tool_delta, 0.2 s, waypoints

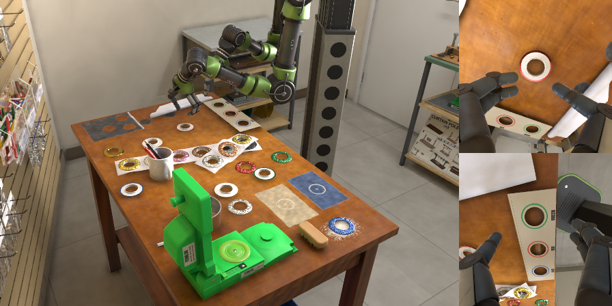R -35 743 1706, 1 100 1, 86 -1 51, 112, tips 0 -65 146, 12 64 147, -12 64 147. L -168 757 1514, 1 100 0, -81 1 58, 48, tips 0 33 129, 12 -32 131, -12 -32 131. Base. Camera 827, 1 53 85, 100 -1 0

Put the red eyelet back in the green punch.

R500500500500500500501t500500500i500500500m500500500 L500500537500500500499t500501500i500500500m500500500 B500500500
